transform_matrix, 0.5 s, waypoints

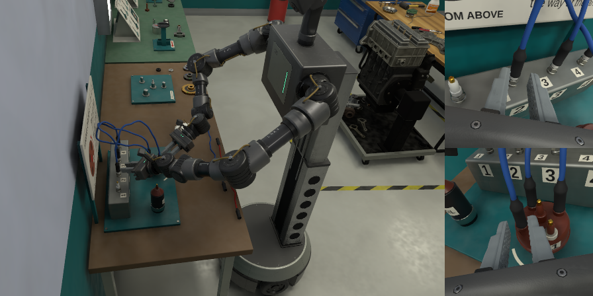R 585 -3 127, 79 44 -42, 49 -87 1, 23. L 754 106 175, 77 -48 -42, -53 -85 -1, 23. Base. Camera 693 1225 1251, -21 -72 -66, -97 21 8
right matrix: 0.359 0.492 0.793 0.585 0.210 -0.871 0.444 -0.003 0.909 0.007 -0.416 0.127; gripper: 0.023
left matrix: 0.349 -0.532 0.772 0.754 -0.233 -0.847 -0.478 0.106 0.908 -0.013 -0.419 0.175; gripper: 0.023
base: 0.000 0.000 0.000

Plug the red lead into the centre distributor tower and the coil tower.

right matrix: 0.386 0.762 0.519 0.508 0.659 -0.622 0.423 -0.042 0.645 0.178 -0.743 0.123
left matrix: 0.393 -0.764 0.512 0.610 -0.672 -0.619 -0.408 0.151 0.628 -0.183 -0.756 0.170
